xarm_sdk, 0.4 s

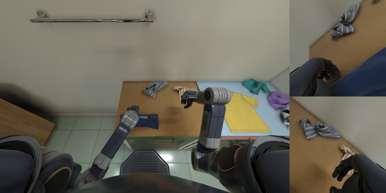R 410 -247 933, -11 4 -99, 99 1 -11, 18, tips 15 30 124, 24 63 125, 6 63 126, -10 41 66, -21 39 60. L 384 56 817, 0 0 -100, -100 -1 0, 66, tips 15 -6 124, 21 -87 125, 4 -87 125, -13 -87 122, -27 -90 109. Base. Head 0 54. Camera 105 -1 1447, 58 0 -81, 0 -100 0
right.set_servo_cartesian([409.9, -247.1, 933.3, -173.9, -2.2, 90.5])
right.set_gripper_position(160)
right.move_thumb(15.1, 30.1, 124.0)
right.move_index(23.6, 63.3, 125.3)
right.move_middle(6.3, 63.1, 125.5)
right.move_ring(-9.6, 40.6, 65.9)
right.move_little(-21.4, 38.8, 59.7)
left.set_servo_cartesian([384.0, 55.6, 817.4, 179.8, 0.0, -89.7])
left.set_gripper_position(585)
left.move_thumb(15.0, -6.1, 124.1)
left.move_index(20.8, -87.0, 125.4)
left.move_middle(4.0, -87.4, 125.2)
left.move_ring(-12.8, -87.3, 121.9)
left.move_little(-27.2, -89.9, 109.0)
base.move(0.0, 0.0, 0.0)
head.move(0.1, 54.5)

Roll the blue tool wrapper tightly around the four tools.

right.set_servo_cartesian([409.9, -247.2, 933.2, -173.9, -2.2, 90.5])
right.set_gripper_position(163)
right.move_thumb(14.8, 29.5, 124.4)
right.move_index(23.6, 63.4, 125.3)
right.move_ring(-9.6, 40.6, 66.0)
right.move_little(-21.0, 39.6, 59.1)
left.set_servo_cartesian([384.0, 55.8, 796.3, 180.3, 0.0, -89.7])
left.move_thumb(15.1, -6.1, 124.2)
left.move_index(20.8, -87.2, 125.4)
left.move_middle(4.1, -87.3, 125.0)
left.move_ring(-12.9, -87.5, 121.9)
left.move_little(-27.2, -90.0, 109.1)
base.move(-0.2, -0.1, 0.0)
head.move(0.0, 54.5)
